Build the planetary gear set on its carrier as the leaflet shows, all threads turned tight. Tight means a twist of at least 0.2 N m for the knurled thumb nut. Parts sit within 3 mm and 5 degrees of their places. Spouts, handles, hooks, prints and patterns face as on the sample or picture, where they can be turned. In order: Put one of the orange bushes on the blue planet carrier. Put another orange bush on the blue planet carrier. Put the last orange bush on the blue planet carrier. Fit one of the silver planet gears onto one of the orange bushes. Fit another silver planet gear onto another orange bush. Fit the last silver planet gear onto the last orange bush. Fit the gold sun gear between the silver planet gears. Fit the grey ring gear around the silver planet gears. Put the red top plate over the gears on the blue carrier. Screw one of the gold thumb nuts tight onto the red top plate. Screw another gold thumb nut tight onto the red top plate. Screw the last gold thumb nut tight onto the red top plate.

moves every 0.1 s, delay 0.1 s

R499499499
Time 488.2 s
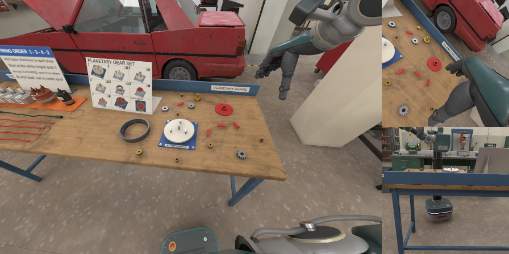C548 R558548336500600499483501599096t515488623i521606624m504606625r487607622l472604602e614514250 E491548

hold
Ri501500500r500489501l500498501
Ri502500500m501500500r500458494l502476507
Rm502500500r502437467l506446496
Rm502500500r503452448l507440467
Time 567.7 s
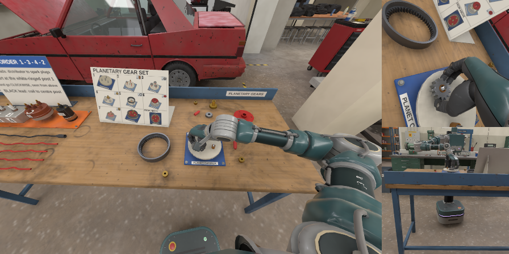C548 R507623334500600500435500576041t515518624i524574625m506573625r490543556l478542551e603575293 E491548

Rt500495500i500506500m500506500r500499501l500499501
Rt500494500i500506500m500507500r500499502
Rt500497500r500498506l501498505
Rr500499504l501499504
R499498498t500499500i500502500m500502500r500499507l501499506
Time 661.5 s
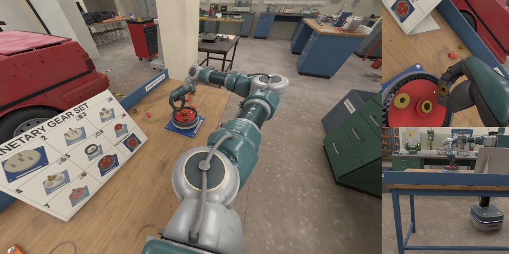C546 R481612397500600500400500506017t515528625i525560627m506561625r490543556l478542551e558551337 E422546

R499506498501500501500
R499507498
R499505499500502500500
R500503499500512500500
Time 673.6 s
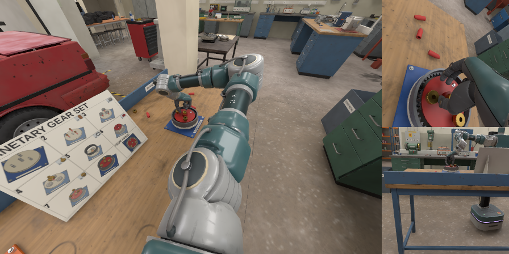C546 R487615399500600500569500572030t511527623i524572626m507572625r490540566l479539560e541541346 E422546

R490500512t511496501
R497500514t511503501
R504500513t508507500
R509499509t503508500
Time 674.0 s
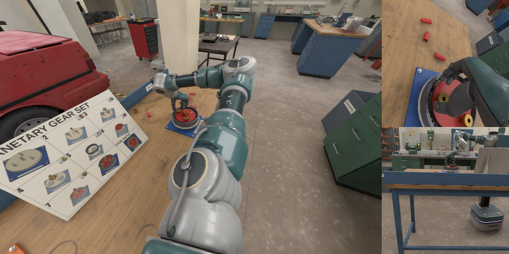C546 R483616403500600500569500573043t518514625i524572626m507572625r490540566l479539560e538543348 E422546

R512498504t499507499
R512498500t497505499
R512499495t495503499
R509500491t494501500
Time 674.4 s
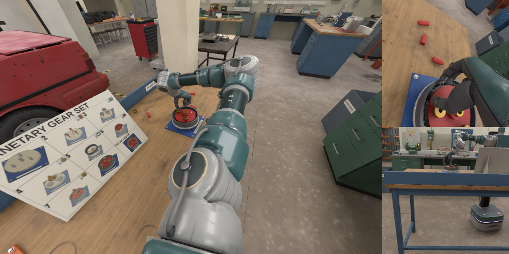C546 R486616406500600500569500572034t522522625i524572626m507572625r490540566l479539560e540542347 E422546

R506500488t494499500
R501500487
R496500487t497496500
R491500489t498495501
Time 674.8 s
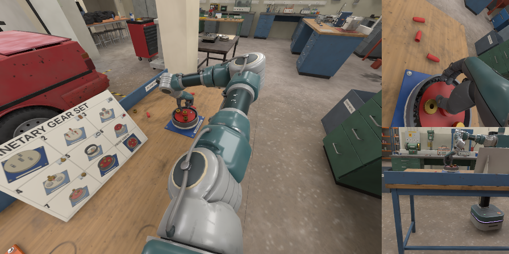C546 R490616402500600500569500572030t515527624i524572626m507572625r490540566l479539560e542540345 E422546

R487500493t500494501
R485500497t501493501
R485500501t504493501
R486500501t507494501
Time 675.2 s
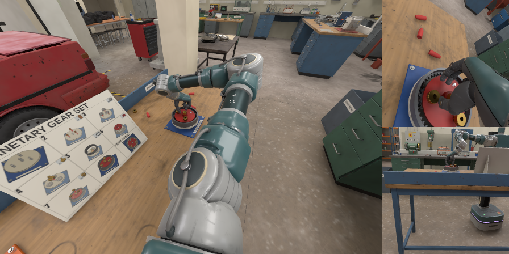C546 R487616399500600500569500573031t510526623i524572626m507572625r490540566l479539560e541541347 E422546

R487500499t509498501
R492500496t508502501
R497500493t502503500
Rt499504499
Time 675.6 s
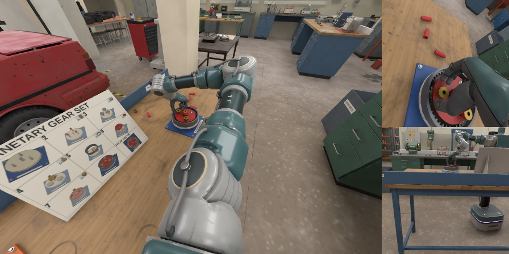C546 R482616398500600500569500573038t517518625i524572626m507572625r490540566l479539560e538543348 E422546

hold
Rt498501500
hold
R500499499500498500500t499501500i499498499m500499500
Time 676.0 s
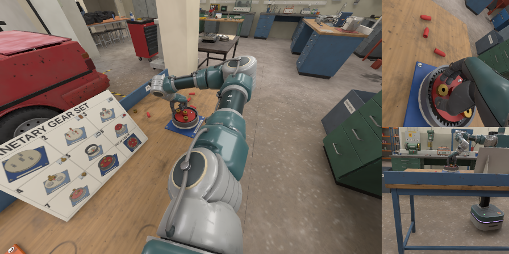C546 R481616397500600500569500573035t516522624i524572626m507572625r490540566l479539560e538543348 E422546

R500499498500489500500t500504499i499496499m500498499r500500499
R500499498501477500500t500501500i500499500m500499500
R501498499501465500500
R501497499500457500500e528484482
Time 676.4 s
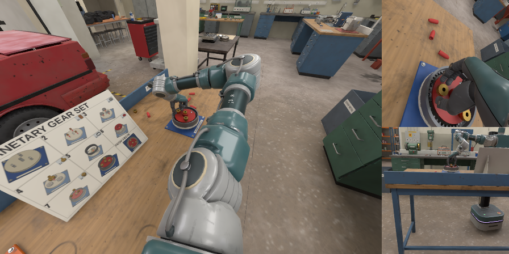C546 R481616397500600500556500583030t515524624i523569625m507570625r490540566l479539560e541541346 E422546

R501497499500453500500
R500497499501452501500
R500499499501452500500
R500499499500454500500
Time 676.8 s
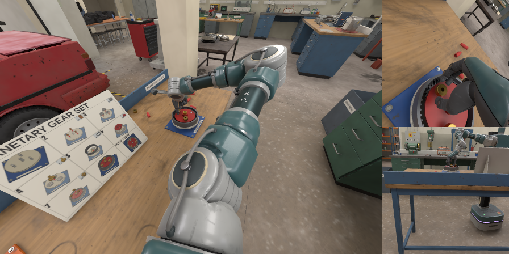C546 R481616397500600500493500600032t515523624i524570626m507570625r490540566l479539560e552533338 E422546

R500499500500462501500e501484493
R500499500501470501500
R499499500501475501500
R500499500501476500500e510520500
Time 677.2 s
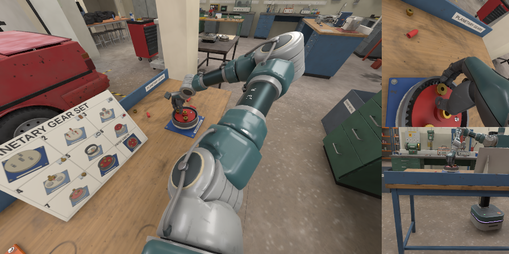C546 R481616397500600500440501580032t515523624i524570626m507570625r490540566l479539560e555527334 E422546

R501500500501474500500
R500502498500471500500
R499502498500469500500t500501500i500497500m500498500
R499502498500470500500t499506500i500494500m500492500
